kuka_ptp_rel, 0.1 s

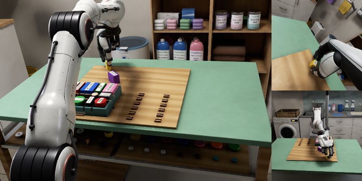R joints -4 44 57 9 56 -56, 844 141 57, 1 0 -100, 83 56 0, 39, tips 22 36 176, 34 97 178, 9 96 178, -14 57 94, -30 55 85. Torso joints 412. Base. Camera -332 -343 559, 84 26 -47, 25 -97 -8

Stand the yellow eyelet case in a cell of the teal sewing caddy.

PTP_REL {A1 0.02, A2 0.00, A3 0.17, A4 0.13, A5 -0.18, A6 -0.07}
GRIP(32.6)
SET_thumb({thumb_x 0.0, thumb_y 0.9, thumb_z 0.0})
SET_middle({middle_x 0.0, middle_y -1.1, middle_z 0.0})
